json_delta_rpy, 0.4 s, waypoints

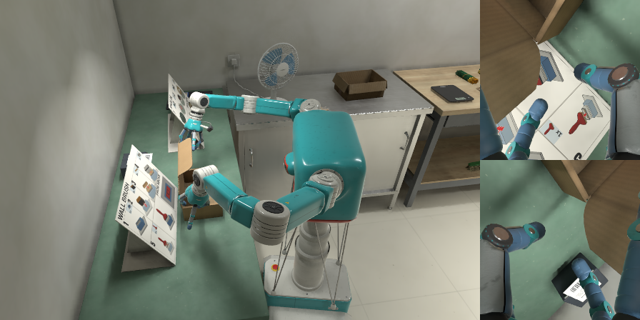R 603 -127 152, 22 43 -88, 89 27 36, 41, tips 0 -27 124, 90 0 114, 0 26 123, -92 0 112. L 507 258 159, 38 -28 -88, -92 -16 -34, 40, tips 0 27 123, 96 0 109, 0 -27 123, -93 0 111. Base. Camera 220 1138 1045, 9 -79 -60, -99 -10 -2

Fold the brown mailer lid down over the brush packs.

{"right": {"position": {"x": 31.0, "y": 42.0, "z": -0.6}, "rotation": {"roll": 0.6, "pitch": 0.7, "yaw": -1.5}, "grip": 0.33, "thumb": {"thumb_x": 0.0, "thumb_y": 0.2, "thumb_z": -0.1}, "index": {"index_x": 4.5, "index_y": 0.0, "index_z": -4.0}, "middle": {"middle_x": 0.0, "middle_y": 0.6, "middle_z": -0.2}, "ring": {"ring_x": -3.8, "ring_y": 0.0, "ring_z": -3.8}}, "left": {"position": {"x": 47.1, "y": -18.3, "z": -4.5}, "rotation": {"roll": -1.0, "pitch": 0.0, "yaw": 2.6}, "thumb": {"thumb_x": 0.0, "thumb_y": -0.6, "thumb_z": 0.1}, "index": {"index_x": 1.0, "index_y": 0.0, "index_z": -0.3}, "middle": {"middle_x": 0.0, "middle_y": 0.1, "middle_z": 0.0}, "ring": {"ring_x": -3.1, "ring_y": 0.0, "ring_z": -3.0}}, "base": {"forward": -0.1, "left": 0.0, "turn_left": 0.0}}
